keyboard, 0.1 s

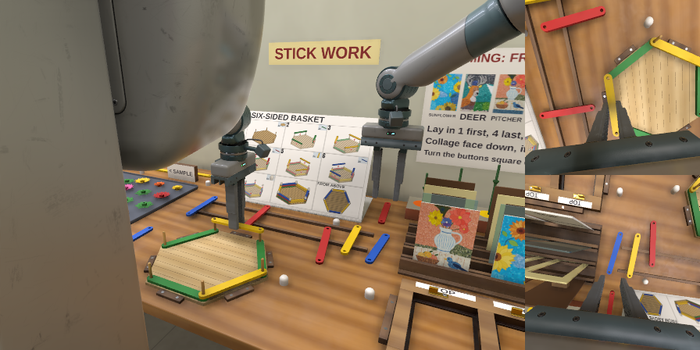R 293 319 780, 0 100 0, -90 0 44, 36. L -69 389 780, 0 100 0, -46 0 -89, 17. Base. Camera 440, 0 32 95, 100 1 0

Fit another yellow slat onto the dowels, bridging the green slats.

L> f3 x17
